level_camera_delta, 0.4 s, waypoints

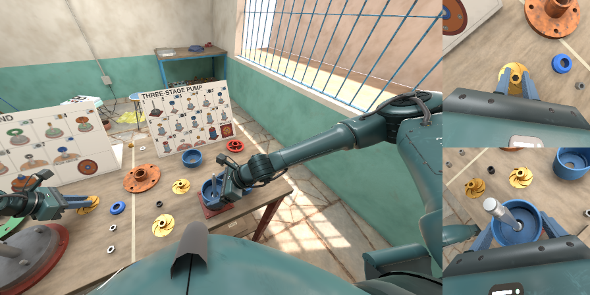R -24 468 274, -63 77 12, 17 -1 99, 91. L -491 504 255, 32 82 47, 83 1 -56, 24. Base. Camera 530, 0 68 73, 100 0 0

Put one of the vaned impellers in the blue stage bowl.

R501514499499500499515 L500499500500500500489 B500500500
